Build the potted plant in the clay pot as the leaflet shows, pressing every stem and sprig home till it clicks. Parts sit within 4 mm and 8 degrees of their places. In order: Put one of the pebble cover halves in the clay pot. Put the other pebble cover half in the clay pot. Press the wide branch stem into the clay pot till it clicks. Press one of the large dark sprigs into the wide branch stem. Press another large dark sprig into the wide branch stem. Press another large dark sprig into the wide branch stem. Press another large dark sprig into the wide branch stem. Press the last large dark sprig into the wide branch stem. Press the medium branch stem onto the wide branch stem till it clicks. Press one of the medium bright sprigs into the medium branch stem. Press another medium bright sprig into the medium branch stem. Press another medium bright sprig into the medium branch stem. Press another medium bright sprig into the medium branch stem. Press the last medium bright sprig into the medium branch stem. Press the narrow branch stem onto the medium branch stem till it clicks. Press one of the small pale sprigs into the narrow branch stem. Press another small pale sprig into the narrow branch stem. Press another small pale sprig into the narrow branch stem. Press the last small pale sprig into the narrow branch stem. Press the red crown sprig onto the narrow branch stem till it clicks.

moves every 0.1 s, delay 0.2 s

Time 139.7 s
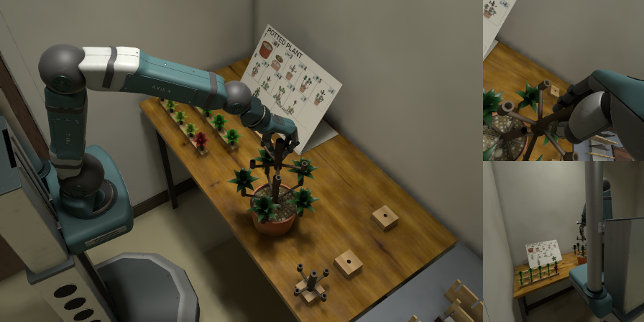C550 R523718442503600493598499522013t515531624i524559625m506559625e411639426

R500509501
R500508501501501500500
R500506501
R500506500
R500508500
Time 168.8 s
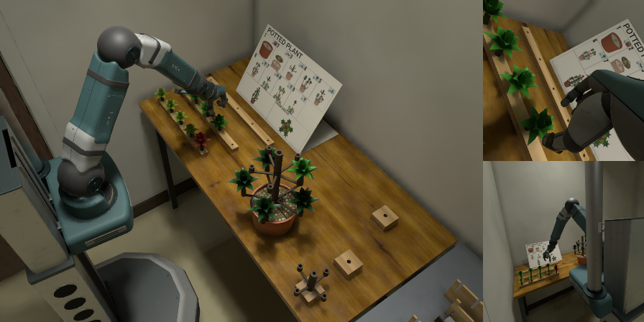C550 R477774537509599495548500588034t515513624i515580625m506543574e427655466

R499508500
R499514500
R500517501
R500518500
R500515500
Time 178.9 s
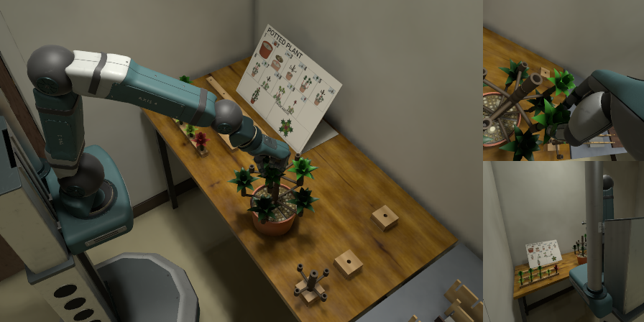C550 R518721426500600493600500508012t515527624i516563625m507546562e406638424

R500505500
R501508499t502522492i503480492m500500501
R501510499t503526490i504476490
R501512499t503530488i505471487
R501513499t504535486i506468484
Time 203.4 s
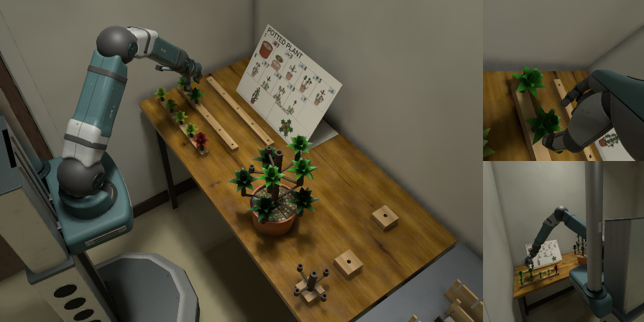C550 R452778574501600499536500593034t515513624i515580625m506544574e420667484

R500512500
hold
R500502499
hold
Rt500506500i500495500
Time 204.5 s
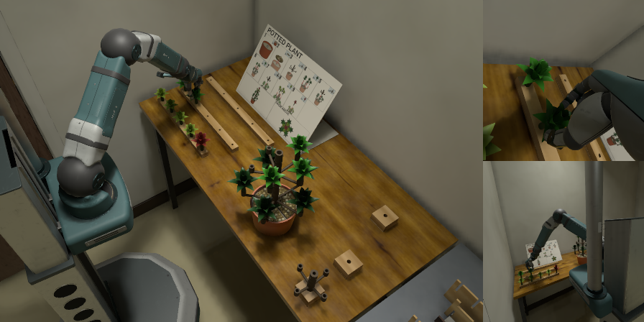C550 R452785574501600499536500593024t515519624i515574625m506544574e421671487

Rt500504500i500496500
Rt500504500i500496500
Rt500504500i500496500
Rt500504500i500496500
Rt500499500i500498500
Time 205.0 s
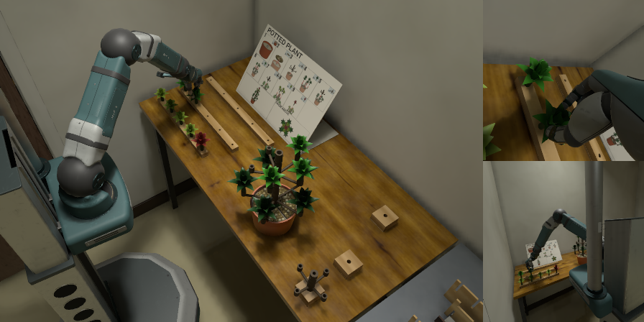C550 R452784574501600500536500593016t515525624i516568625m506544574e421671487

Rt501511497i501488497m500500499
Rt502523492i503478492m500500497
Rt503532487i505471487m500500497
Rt503531488i505471487m500500497
Rt503528490i505473489m500500497
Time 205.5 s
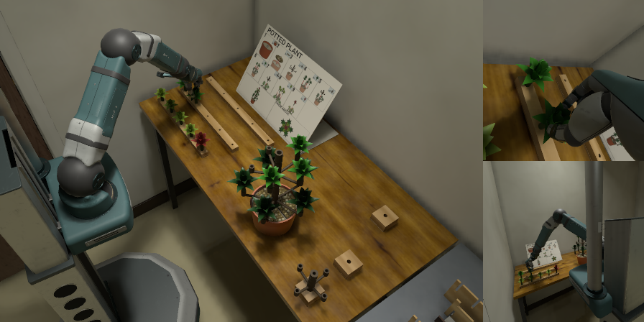C550 R452784574501600500536500593011t516528624i516565625m506544572e421671487

Rt502520493i504480493m500500497
Rt501518495i503483495m500500497
Rm500500497
Rm500500497
R500494500
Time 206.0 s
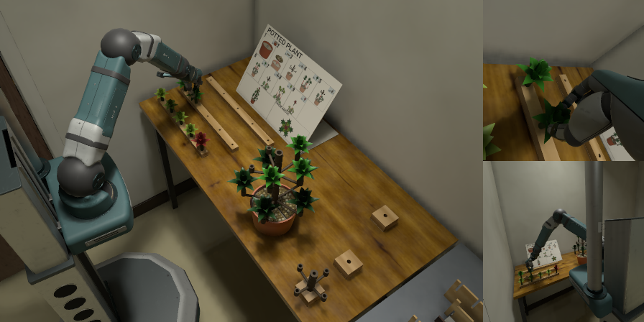C550 R452784574501600500536500593011t515529624i516565625m506544567e421671487

R500483500i502481494m500500497
R502474495
R506469487500501500500
R510467476500503500500t503518494i503482494m500501499
R513466467500505500500
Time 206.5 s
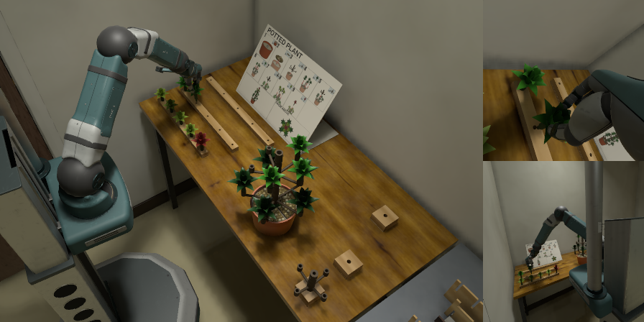C550 R453776572501600500537500593011t515528624i515565625m506544563e420667484

R516466461500506500500t503523492i503478491
R517468459499506500500t503527490i504473489
R518470458499507501500t503531488i505470487
R519471456499508501500t504534485i507467484
R519472455499508500500t504538482i507464481
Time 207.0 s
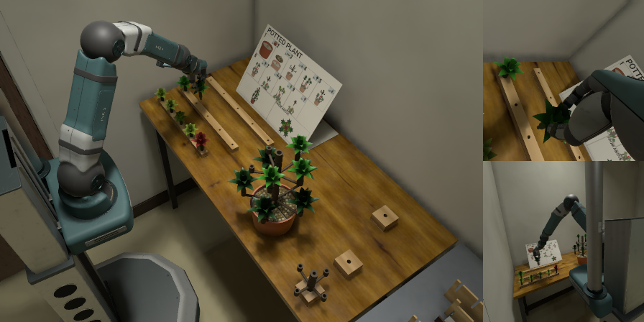C550 R460759554501600500546499589011t516529624i515565625m506545562e417652467

R519473455499508500500t505539480i508462479
R519474455499509500500
R520475454499509500500t505538481
R521475453499510500500
R521475453499511500500
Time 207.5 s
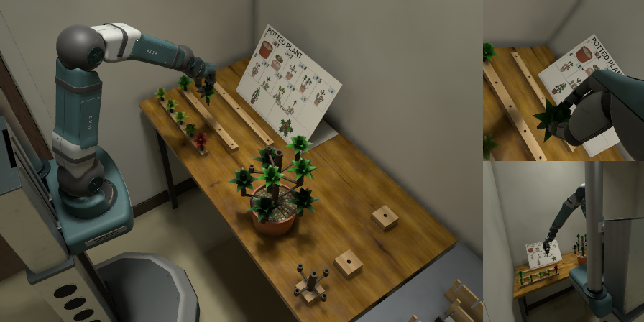C550 R469744530501600500559500581009t516530623i515565625m506545562e412642448

R521475453499511500500
R521476452499511500500
R521478451499512500500
R521478451499512500500
R521478451499513500500
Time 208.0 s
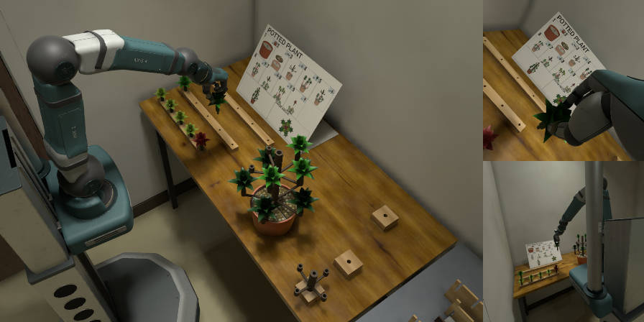C550 R479731506501600500573500568010t516530623i515565625m506545562e403638432

R522479450499513500500
R522480449499514500500
R522482448499514500500
R522483448499514500500
R522484448499514500500
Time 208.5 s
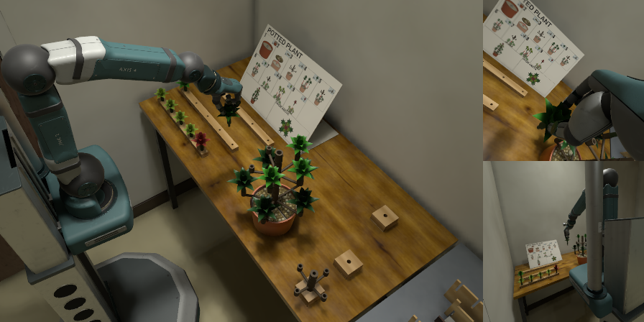C550 R489720481500600500588500548010t516530623i515565625m506545562e394637424

R522486447499514500500
R521489449499513500500
R519493454499512500500
R516498459500511500500
R513502467500508499500
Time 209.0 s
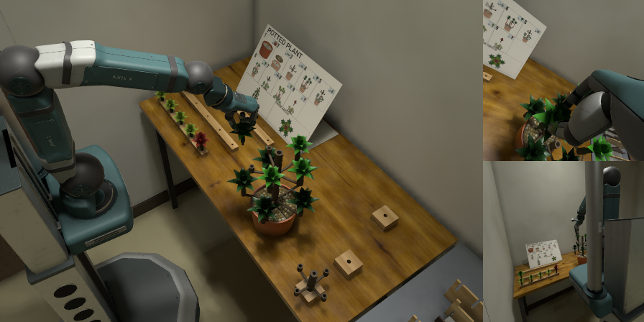C550 R500712456499600500597501525010t516530623i515565625m506545562e390637423

R510505475499506499500
R507506483499504500500
R503503491t503536483i507464481
R501500496t502529488i506469486m500501499
Rt501522492i504476491m500501498
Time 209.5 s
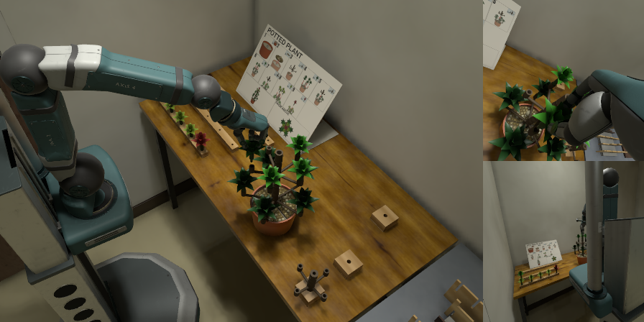C550 R505714443499600500599501514010t516530623i515565625m506545562e393637424

Rt500516495i503482494m500501499
hold
Rm500500501
R500503500500501500500
R501505500501501500500
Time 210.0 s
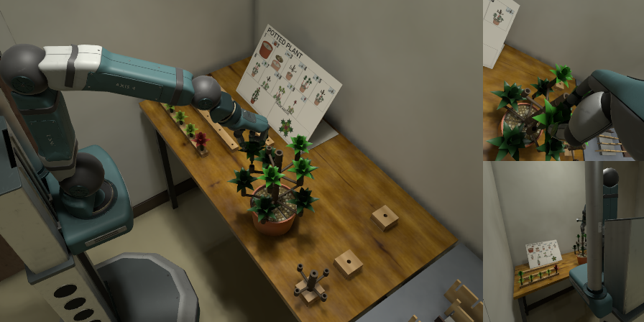C550 R505714442500600500599501514012t514528624i515565625m506546561e393637424

R501506500501502500500
R500506499
R500506499
R500506500t503518495m500499501
R500507500
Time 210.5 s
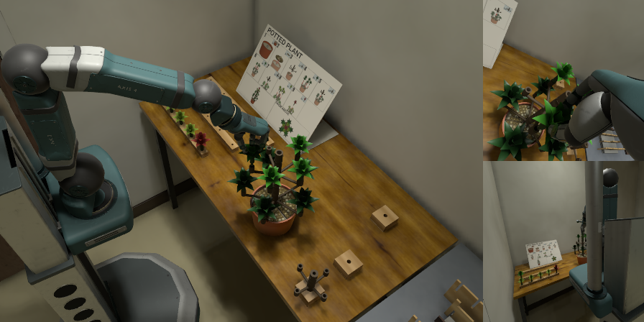C550 R505717442499600501599500511012t514528624i515565625m506546562e394637424

R500506500
R500504500
hold
hold
hold
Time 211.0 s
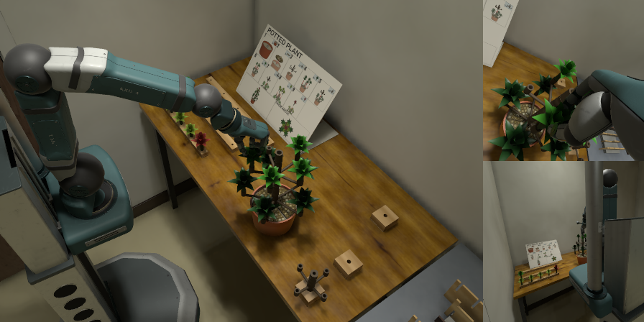C550 R505720442500600501599500512011t515528624i515565625m506545563e395637424

R500503500499498500500
R500506500498497500500
R500508500
R500507500
R500508500t502521493i503481493
R501510500t503525491i504476491
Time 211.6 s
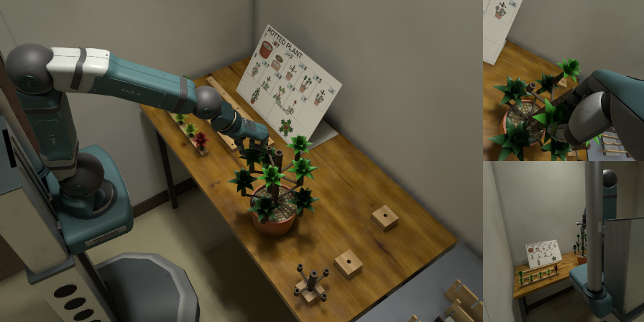C550 R505722442500600499599500514011t515528624i516564625m506545563e396637424

R501513500t503529489i504473489
R501514500t504533486i505469486
Rt503536484i503466483
R500514502499499500500t503540480i503463479
Rt504539481
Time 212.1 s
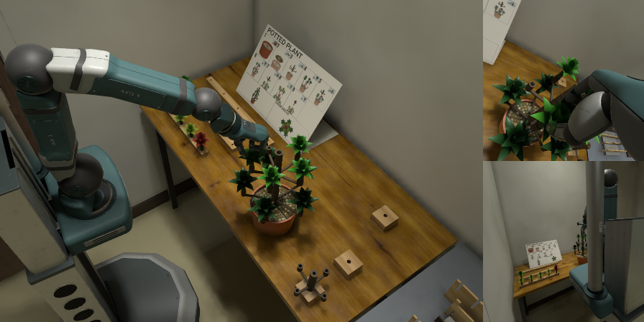C550 R505722442500600499599500514010t517529623i518564625m506545563e396637424

Ri506463480
hold
R502508499
R502502499
R501499499
R501497499
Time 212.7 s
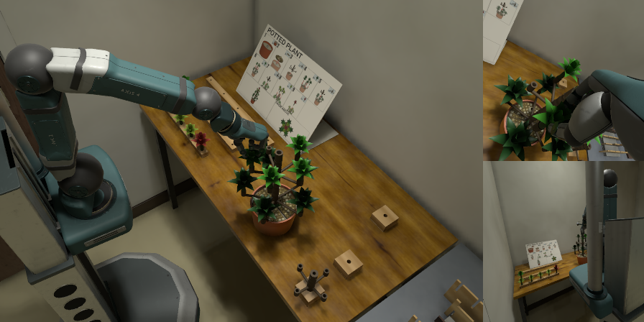C550 R505722443500600499599500515009t515530623i516564624m506545563e396637424

R501497500
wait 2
R500497500t502521493i503480493
Rt499500500i500499500
Rt500498500i500502500
Rt500497500i500504500
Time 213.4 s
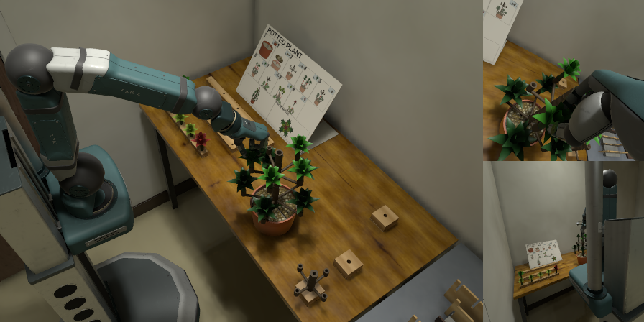C550 R505722442500600499599500515011t516529624i516565625m506545563e396637424

Rt500489500i500510500m500499503
Rt500489500i500512500m500499506
Ri499507500m500500506
Rt499498500i499501500m500500506
Rt500501500m500500506
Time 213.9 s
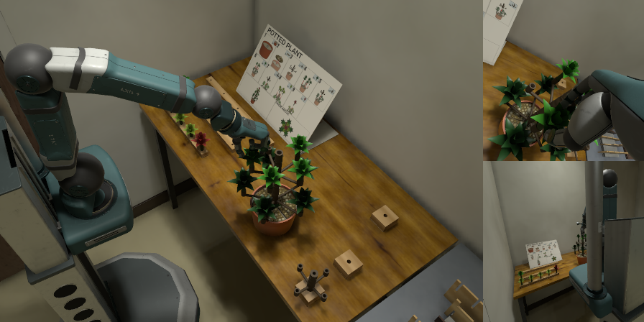C550 R505721442500600499599500515028t516517624i516576625m506544567e395637424

Ri500499500
hold
hold
R500487500t500496500i500505500
R500475501
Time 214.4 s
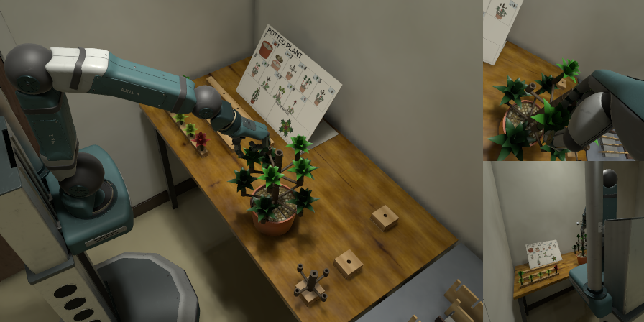C550 R505721442500600499599500515028t515517624i515576625m506544574e395637424

R497473506500499500500
R495478513500497500500
R491488523500494500500
R486497533500491501500
R482504542500489501500
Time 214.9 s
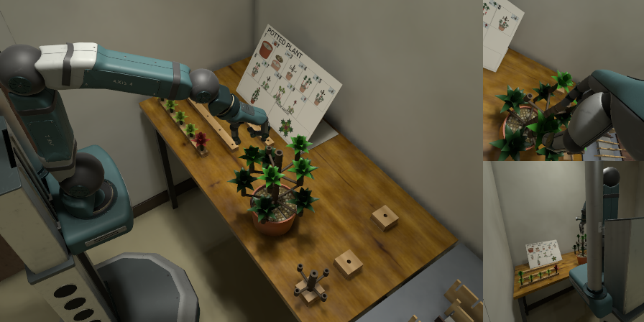C550 R504710446500600499598500518034t515513624i515581625m506544574e391637424

R480509548501488500500
R479513550501487500500
R478516552501487501500
R478517552502488501500
R478518552502488501500
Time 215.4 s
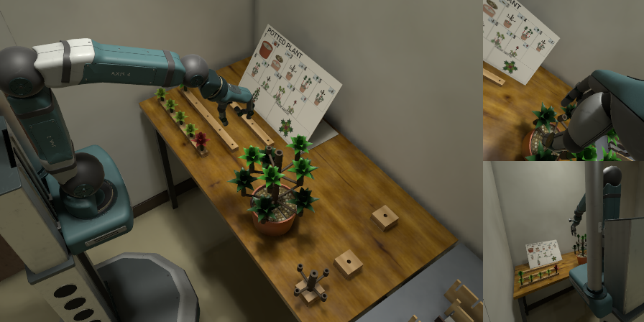C550 R494714469500600499592500539034t515513624i515581625m506544574e390637422

R477519551502488500500
R477520551502488500500
R477521551501488501500
R477521550501489501500
R477522550502489501500
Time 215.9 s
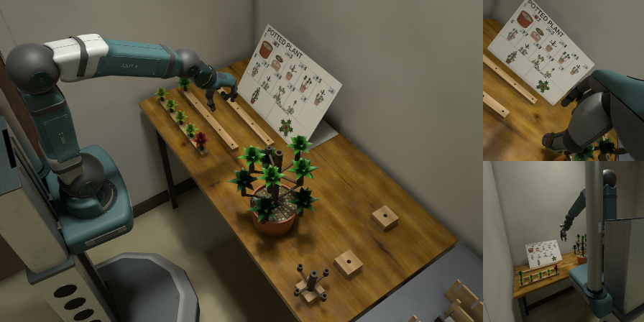C550 R483724494499600501581500559034t515513624i515581625m506544574e396637425

R478522550502490501500
R478522549502490501500
R477523549501491501500
R477522549502491501500
R477523549502491501500
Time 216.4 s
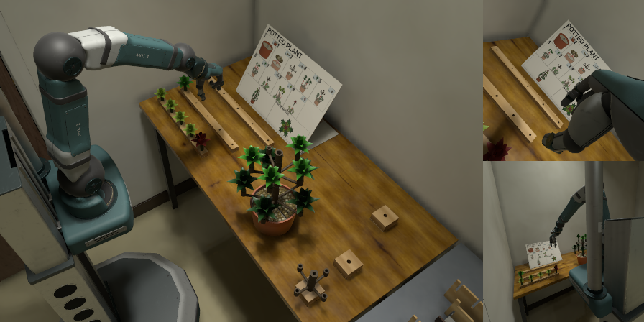C550 R472735519498600501568501573034t515513624i515581625m506544574e405638436

R478524548501492501500
R478523547501492501500
R478524547502493501500
R478524547502493501500
R478525547501493501500
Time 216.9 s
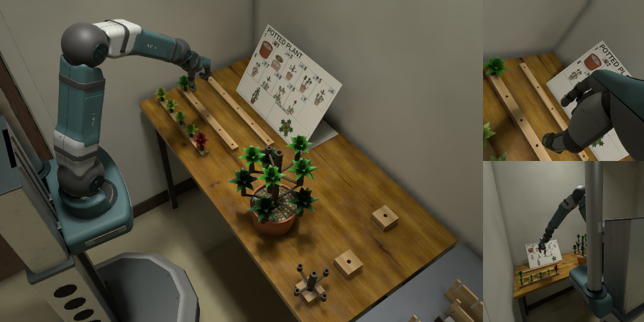C550 R461747544496600502556501583034t515513624i515581625m506544574e413644453

R479525547501494501500
R479525546502494501500
R479525545502494500500
R480525544502495500500
R482524542501496501500
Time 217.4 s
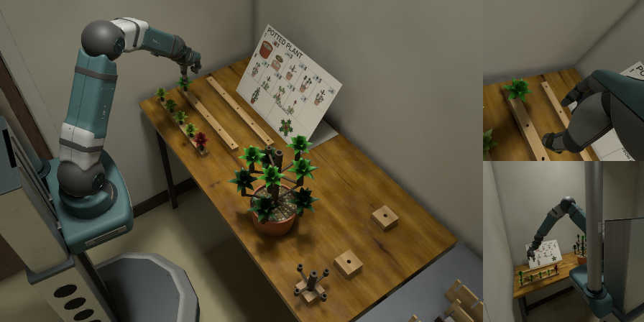C550 R450761569494600502546501589034t515513624i515581625m506544574e416655472

R483521536501496501500
R486519530501497500500
R489515524501497500500
R492512518
R495507509
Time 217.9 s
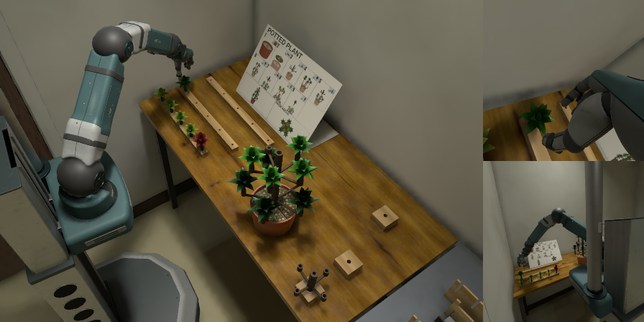C550 R442772588493600502539501592034t515513624i515581625m506544574e416670488

hold
hold
R500507501
R500515501
R500518501
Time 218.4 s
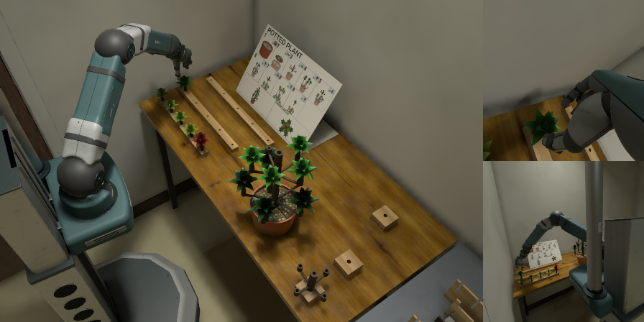C550 R440774592493600503538500592034t515513624i515581625m506544574e415674491

R500517500
R500515499
R500512500
R500506500
hold
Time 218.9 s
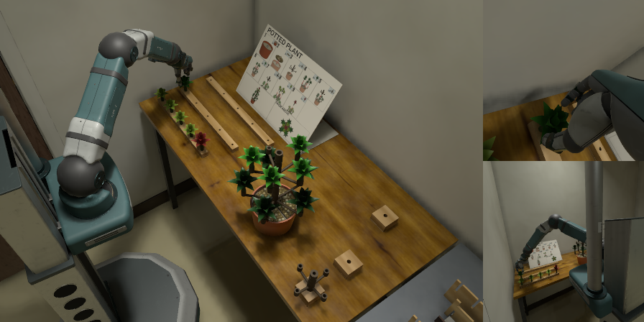C550 R440783592493600503538500592034t515513624i515581625m506544574e416678494

hold
Rt500506500i500495500
hold
Ri500495500
Rt500504500i500495500
Ri500495500
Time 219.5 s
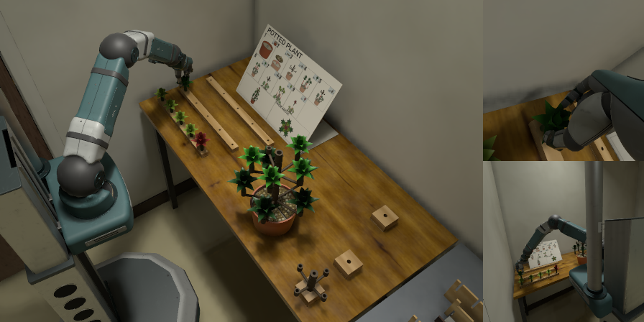C550 R440784592493600503538500592027t515518624i515576625m506544574e416679495

Rt500503500i500496500
Rt500503500i500496500
Rt500503500i500496500
Rt500503500i500496500
Rt500503500i500496500
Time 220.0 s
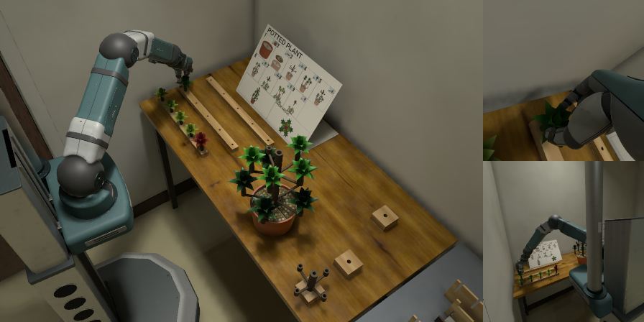C550 R440784592493600503538500592020t516522624i515570625m506544574e416679495

Rt500503500i500496500
Rt500504500i500495500
Rt500505499i501494499
Rt501517495i503483494m500500498
Rt502528490i504473488m500500497
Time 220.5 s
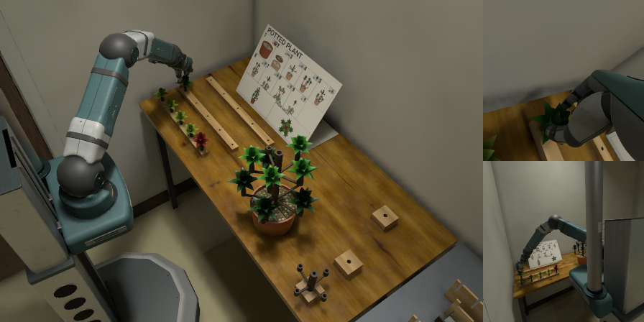C550 R440784592493600503538500592015t516525624i515566626m506544574e416679495

Rt503531488i505471486m500500497
Rt503532488i506471487m500500497
Rt502525492i504477492m500500497
Rt502519495i503483495m500500497
Ri503482494m500500497
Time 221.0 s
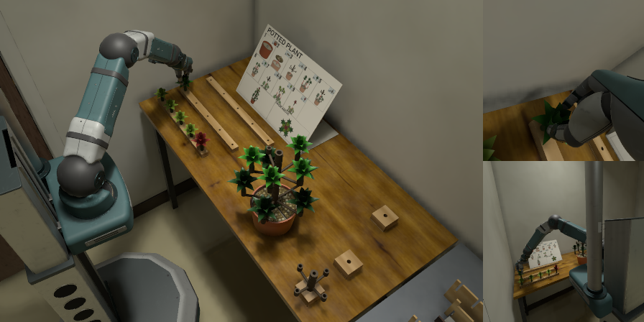C550 R440784592493600503538500592011t515527624i515563624m506544570e416679495

Rm500500497
R500494500
R500484500m500500497
R502475495
R507470487500502500500
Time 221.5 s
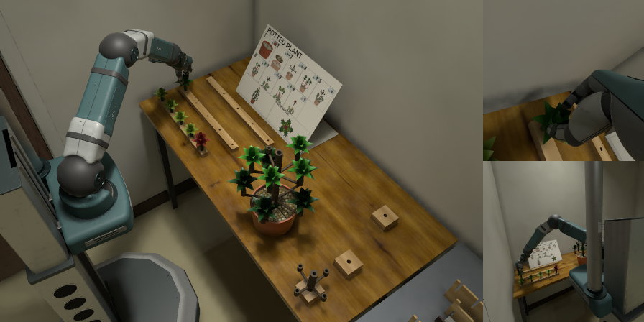C550 R440783592493600503538500592012t515527624i515564625m507544566e416679495

R513469478500503500500m500501498
R518470469500504500500
R522471463500506500500t502523492i504477491
R523472460500507500500t503527490i505473489
R524473459499507500500t503531487i506470486
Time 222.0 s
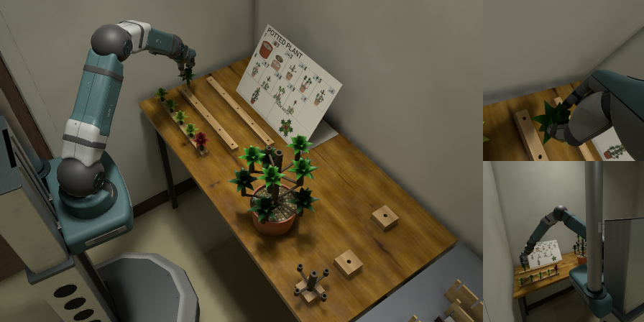C550 R446767581493600504543499590012t515528624i515564625m507545562e416666485

R525474458499507500500t504535485i507466483
R526475458499507500500t505538482i508463480
R526476457499508500500t505539481i508461478
R527476457499509501500
R527477457499509500500
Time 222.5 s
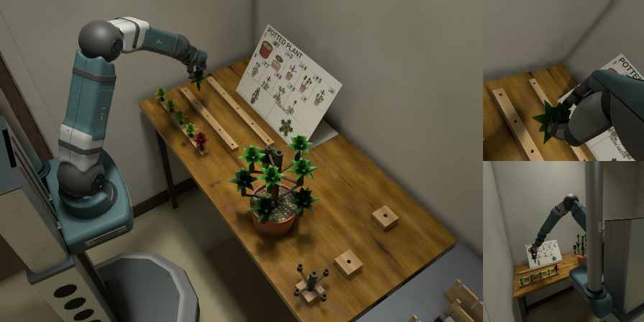C550 R459753559494600505555499584011t516529624i515564625m507545562e417652467

R527478456499509500500
R527478456499509500500
R527479455499510500500
R527479455499510500500
R527479455499510500500
